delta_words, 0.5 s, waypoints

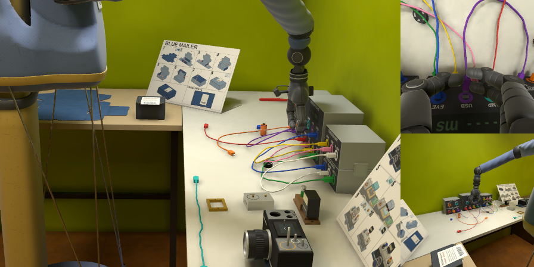R 350 545 1753, 8 99 9, -4 -9 100, 6, tips 0 -18 159, 15 7 160, -15 15 160. Base. Camera 640, 1 31 95, 100 -3 0

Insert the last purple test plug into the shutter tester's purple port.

R right 10 down 2 tipaway 0 close 6t500511494i500491495m500490495 B500500500
